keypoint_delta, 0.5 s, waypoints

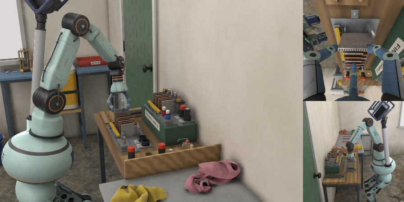R -176 669 1806, 9 96 -27, 98 -14 -17, 67, tips 0 -49 147, 37 23 147, -28 16 145. Base. Camera 782, 0 33 94, 100 1 0

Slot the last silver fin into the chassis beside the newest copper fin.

R501513500515498497486502502t500508500i492489498m500500500
